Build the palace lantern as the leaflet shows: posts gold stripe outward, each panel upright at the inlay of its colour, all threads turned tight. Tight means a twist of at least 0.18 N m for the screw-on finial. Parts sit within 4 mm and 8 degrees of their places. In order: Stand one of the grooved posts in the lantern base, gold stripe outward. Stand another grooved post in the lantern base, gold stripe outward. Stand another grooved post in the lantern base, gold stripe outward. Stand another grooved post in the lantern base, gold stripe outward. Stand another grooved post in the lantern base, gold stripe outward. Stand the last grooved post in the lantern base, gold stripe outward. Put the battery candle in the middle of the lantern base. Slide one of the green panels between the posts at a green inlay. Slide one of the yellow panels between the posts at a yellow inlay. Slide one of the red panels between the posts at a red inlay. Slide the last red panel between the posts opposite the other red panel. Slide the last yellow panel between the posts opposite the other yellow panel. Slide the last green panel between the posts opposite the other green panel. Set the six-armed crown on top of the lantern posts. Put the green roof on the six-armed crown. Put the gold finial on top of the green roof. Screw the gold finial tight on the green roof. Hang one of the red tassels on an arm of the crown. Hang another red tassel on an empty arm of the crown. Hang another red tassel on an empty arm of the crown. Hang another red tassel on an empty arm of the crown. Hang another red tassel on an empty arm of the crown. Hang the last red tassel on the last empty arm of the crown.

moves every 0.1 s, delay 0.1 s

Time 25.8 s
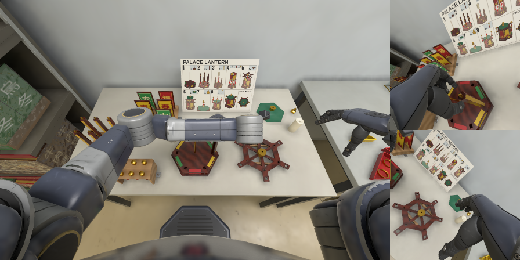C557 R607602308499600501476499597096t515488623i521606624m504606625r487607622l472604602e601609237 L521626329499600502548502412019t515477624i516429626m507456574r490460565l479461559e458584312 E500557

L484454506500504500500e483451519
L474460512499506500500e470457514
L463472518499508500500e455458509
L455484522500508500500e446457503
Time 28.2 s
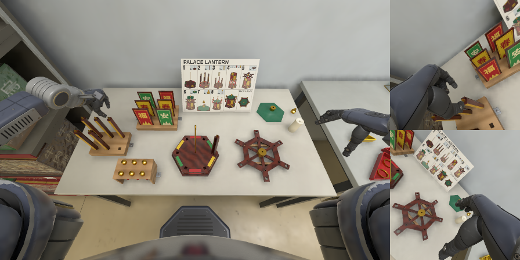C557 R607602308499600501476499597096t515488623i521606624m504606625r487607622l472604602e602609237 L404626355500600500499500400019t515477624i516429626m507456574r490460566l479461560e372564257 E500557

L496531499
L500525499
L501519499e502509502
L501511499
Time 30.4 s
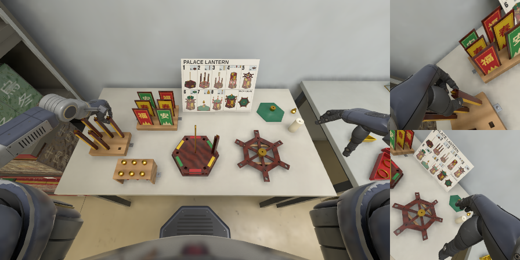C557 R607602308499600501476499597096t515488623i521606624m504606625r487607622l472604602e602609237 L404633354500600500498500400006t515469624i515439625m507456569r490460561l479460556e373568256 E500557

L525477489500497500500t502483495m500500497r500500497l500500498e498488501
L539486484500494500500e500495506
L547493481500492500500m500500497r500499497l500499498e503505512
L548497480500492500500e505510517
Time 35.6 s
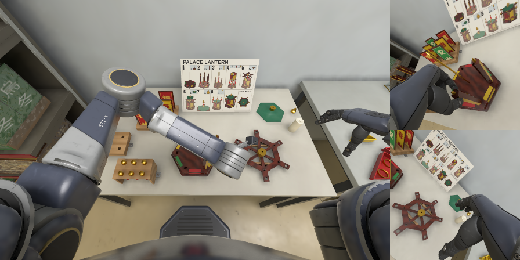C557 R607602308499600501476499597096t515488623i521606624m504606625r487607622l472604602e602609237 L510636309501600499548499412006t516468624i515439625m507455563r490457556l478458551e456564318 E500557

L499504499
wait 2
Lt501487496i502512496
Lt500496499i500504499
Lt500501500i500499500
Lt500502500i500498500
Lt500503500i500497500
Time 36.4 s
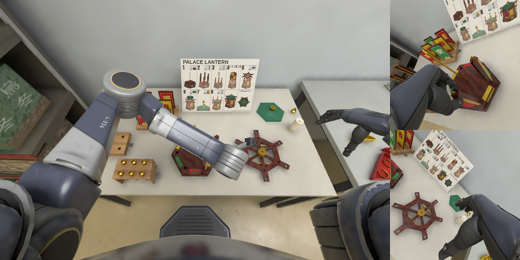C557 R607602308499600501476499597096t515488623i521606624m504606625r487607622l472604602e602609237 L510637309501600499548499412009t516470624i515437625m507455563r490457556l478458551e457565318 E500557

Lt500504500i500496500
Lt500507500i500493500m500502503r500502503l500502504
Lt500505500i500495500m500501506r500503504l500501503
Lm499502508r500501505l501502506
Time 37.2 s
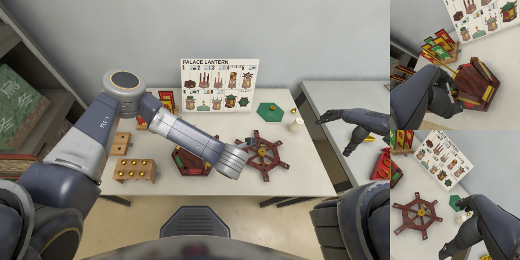C557 R607602308499600501476499597096t515488623i521606624m504606625r487607622l472604602e602609237 L510635309501600499548499412019t515477624i515429625m506457573r490460562l478460557e457563318 E500557

L498467499500505500500r500500502e498464503
L497464499500509500500r500500502l500500501e494457501
L493463500500513500500r500500502e488456498
L489465501500517501500r500500502e476462498
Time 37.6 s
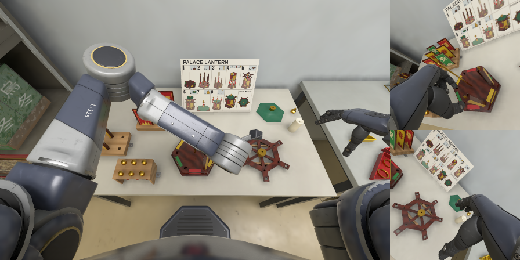C557 R607602308499600501476499597096t515488623i521606624m504606625r487607622l472604602e601609237 L509620309501600500536499407019t515477624i515429625m506456574r490460565l478460559e453546319 E500557

L481469503500519501500l501501501e463470496
L475473504500519500500e452476493
L476481504500518500500e452486492
L479490503500518500500e454497491
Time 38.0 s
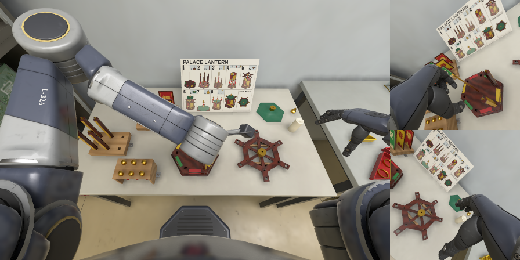C557 R607602308499600501475499597096t515488623i521606624m504606625r487607622l472604602e602609237 L500608312500600500508500400019t515477624i515429625m506456574r490460566l479461560e435535316 E500557

L479495503500519500500e452498487
L476497504500519500500e446497481
L470500505500518500500e440498473
L465502506500518499500e435500461
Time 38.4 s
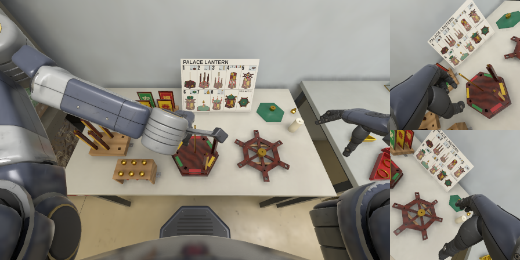C557 R607602308499600501476499597096t515488623i521606624m504606625r487607622l472604602e601609237 L489607314499600499480499402019t515477624i515429625m506456574r490460566l479461560e411534308 E500557

L461503507500519499500e431512450
L460503507500519500500e436526444
L460503507500518500500e444528438
L460504507500519500500e458517436
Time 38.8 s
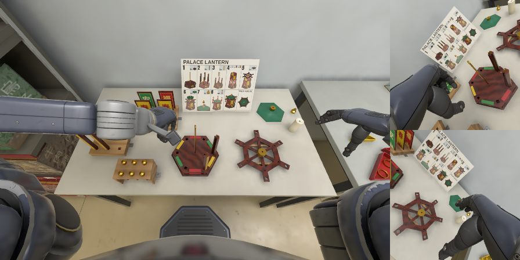C557 R607602308499600501476499597096t515488623i521606624m504606625r487607622l472604602e602609237 L471609318500600499450499414019t515477624i515429625m506456574r490460566l479461560e383542284 E500557

L461504507500519500500
L461504507500519501500
L461504508501518501500
L462503509501518500500
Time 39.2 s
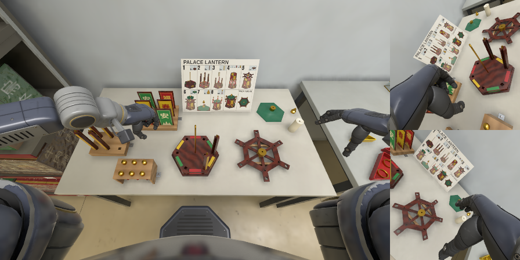C557 R607602308499600501476499597096t515488623i521606624m504606625r487607622l472604602e602609237 L456611322499600499430499428019t515477624i515429625m506456574r490460566l479461560e374542262 E500557

L462504508500519500500
L461504507500519500500
L461503507500519500500
L462503507500520500500e499520496
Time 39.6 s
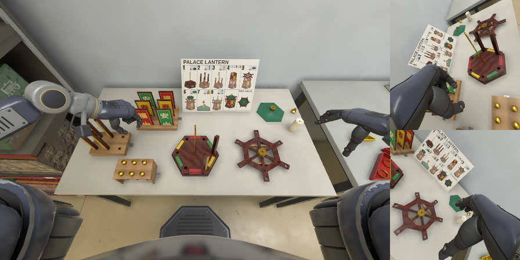C557 R607602308499600501476499597096t515488623i521606624m504606625r487607622l472604602e602609237 L439612326500600500413500450019t515477624i515429625m506456574r490460566l479461560e371554252 E500557

L462504507500520501500
L462504507500519501500
L462504507500519500500
L462503507500519500500e502503515
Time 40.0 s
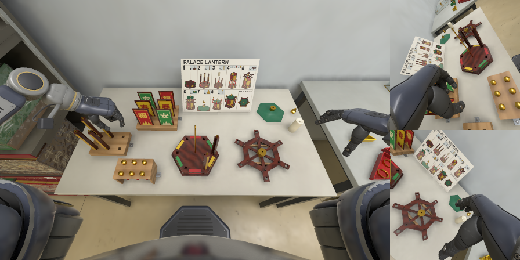C557 R607602308499600501476499597096t515488623i521606624m504606625r487607622l472604602e602609237 L422614330501600500403501478019t515477624i515429625m506456574r490460566l479461560e372561254 E500557

L462504507500519501500
L462504508500519501500
L466504507500519501500
L471504505500519501500e506493526
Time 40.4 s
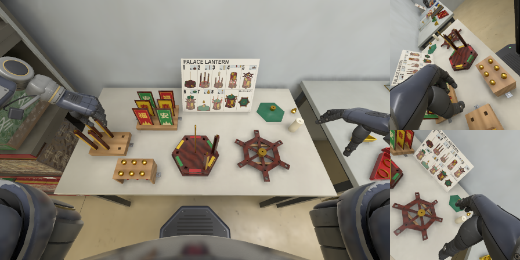C557 R607601308499600501476499597096t515488623i521606624m504606625r487607622l472604602e602609237 L404616334501600500401501510019t515477624i515429625m506456574r490460566l479461560e374561263 E500557

L476505504500519501500e507491527
L479505504500519501500e508493526
L475512505500518501500
L470518506500516501500
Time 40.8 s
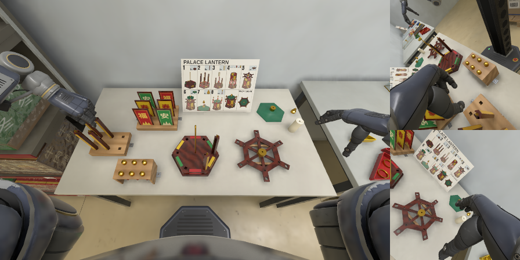C557 R607601308499600501476499597096t515488623i521606624m504606625r487607622l472604602e602609237 L394619336500600500406500534019t515477624i515429625m506456574r490460566l479461560e377559274 E500557

L477525504500515500500
L486529502500514500500
L494530500500508501500e510511515
L499528499
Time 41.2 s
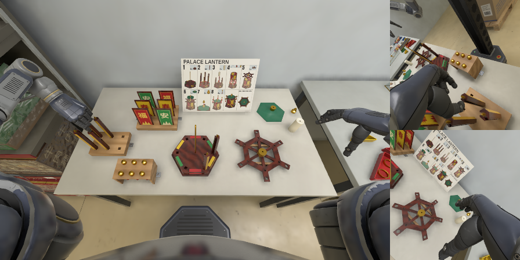C557 R607601308499600501476499597096t515488623i521606624m504606625r487607622l472604602e602609237 L387631337501600500414501551019t515477624i515429625m506456574r490460566l479461560e382565283 E500557

L500522498
L500517499
L501509499
hold
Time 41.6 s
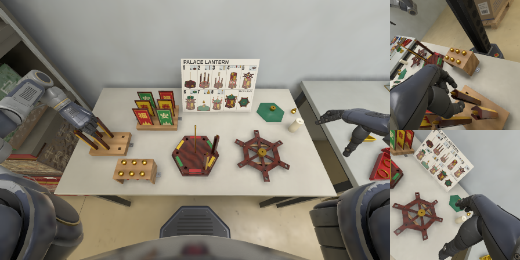C557 R607601308499600501476499597096t515488623i521606624m504606625r487607622l472604602e602609237 L387639337500600500414500551019t515477624i515429625m506456574r490460566l479461560e384569284 E500557

L500499499
hold
L500499499500501500500
L500499500
L501499501
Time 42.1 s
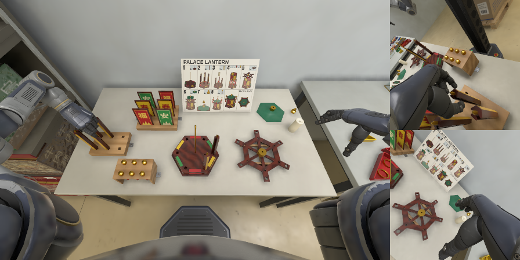C557 R607601308499600501476499597096t515488623i521606624m504606625r487607622l472604602e602609237 L387639338500600500415500552019t515477624i515429625m506456574r490460566l479461560e384569285 E500557

L501499500
hold
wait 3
L501499499
hold
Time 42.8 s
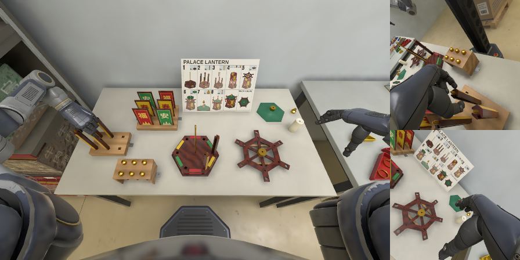C557 R607601308499600501476499597096t515488623i521606624m504606625r487607622l472604602e602609237 L387639338500600500415500552019t515477624i515429625m506456574r490460566l479461560e384569285 E500557

hold
hold
Lt500495500i500504500
hold
Li500504500
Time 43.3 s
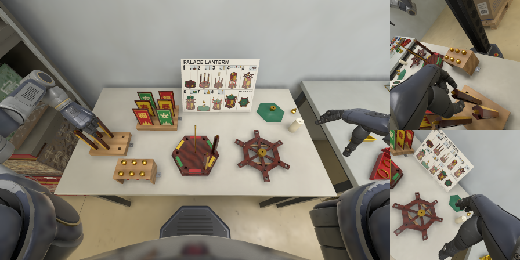C557 R607601308499600501476499597096t515488623i521606624m504606625r487607622l472604602e602609237 L388639338500600500414500552015t516474624i516432625m506456574r490460566l479461560e384569285 E500557

Lt500496500i500505500
Lt500496500
Li500505500
Lt499496500i500505500
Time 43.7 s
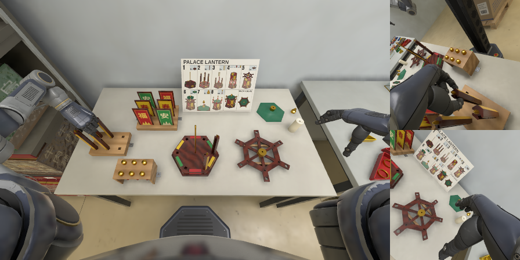C557 R607601308499600501476499597096t515488623i521606624m504606625r487607622l472604602e602609237 L388639338500600500415500552008t516470624i516436626m506456574r490460566l479461560e384569285 E500557

Lt499500500i500501500
Lt500494498i500506498r500500499l500500499
Lt501487496i501512496m500500497r500500497l500500497
Lt502482494i503516494
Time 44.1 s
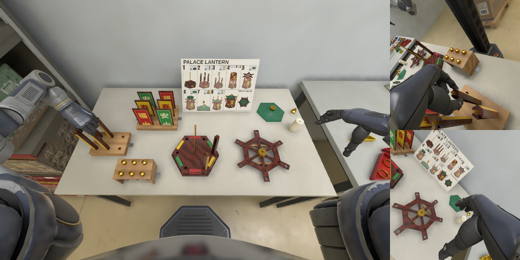C557 R607601308499600501476499597096t515488623i521606624m504606625r487607622l472604602e602609237 L388639338500600500415500552006t515468624i515438625m506456573r490460565l479461558e384569285 E500557

Lt502484495m500500497r500500497
Lt502483495i503516495m500500497r500500497l501499498
Lm500500497l501499498
Lm500500497r500500497l501499498e502509499
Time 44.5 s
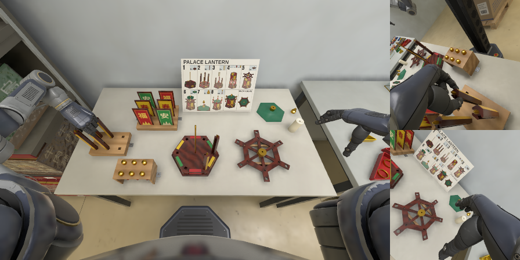C557 R607601308499600501476499597096t515488623i521606624m504606625r487607622l472604602e602609237 L388639338500600500414500552005t515467624i517438625m506456569r490460561l479460555e384569285 E500557

L501497499i502516494m500500497r500500497l500500498
L500488498
L500476499500499500500i502517494m500500497r500499497l500500498
L503469499500495500500
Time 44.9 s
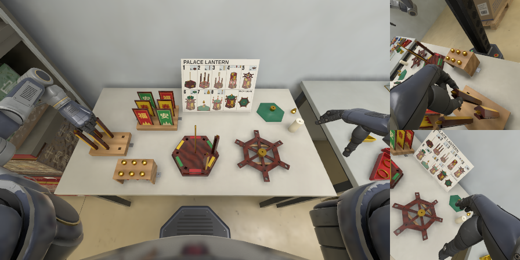C557 R607602308499600501476499597096t515488623i521606624m504606625r487607622l472604602e602609237 L388634338500600500414500551005t515468624i517439625m506456566r490460558l479460553e383569283 E500557

L507466499500491500500m500500497l500499498
L519468500500487500500
L529473502500485500500i502516494m500499498r499499499l500499499
L528482502500483500500e493499484
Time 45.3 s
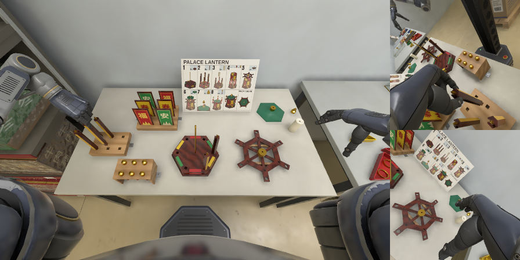C557 R607602308499600501476499597096t515488623i521606624m504606625r487607622l472604602e602609237 L397620339500600500405500532006t515467624i516438625m506455563r490459556l478459551e379566277 E500557

L522490501501482500500e493501484
L522493501501481499500r500498499e494504484
L525494501500481499500e495505485
L531495501500481499500e497510487
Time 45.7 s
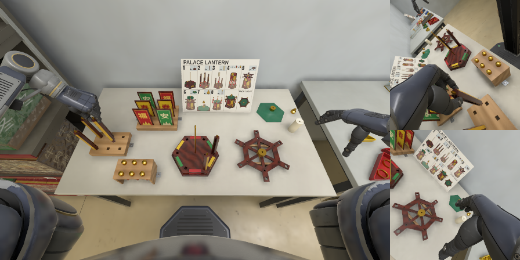C557 R607602308499600501476499597096t515488623i521606624m504606625r487607622l472604602e602609237 L406617339500600500400500507006t515468624i516439625m506455562r490457556l478459551e376567270 E500557

L535495502500481500500e498509489
L537494503501482500500e498504491
L539495503501482500500
L539495503500481499500
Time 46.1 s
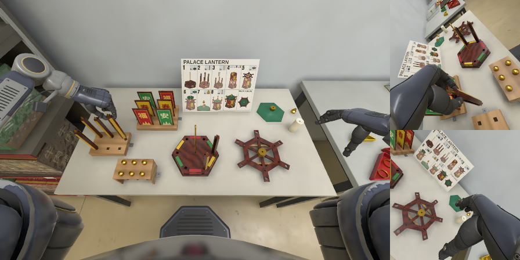C557 R607601308499600501476499597096t515488623i521606624m504606625r487607622l472604602e602609237 L422615341499600500402499479006t515468624i516439625m506455562r490457555l478459551e375569266 E500557

L538495503500481499500e499498498
L538495502501481500500e499494501
L538495502501482500500e500491506
L539494503500482499500t503484494e501489511
